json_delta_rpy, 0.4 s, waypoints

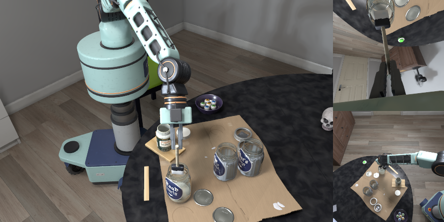R 292 -805 238, -2 -64 -77, 100 -2 0, 8. Camera 279 -1397 861, -1 78 -62, 100 -2 -5

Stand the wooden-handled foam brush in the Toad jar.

{"arm": {"position": {"x": -0.4, "y": 6.7, "z": -65.1}, "grip": 0.00}}
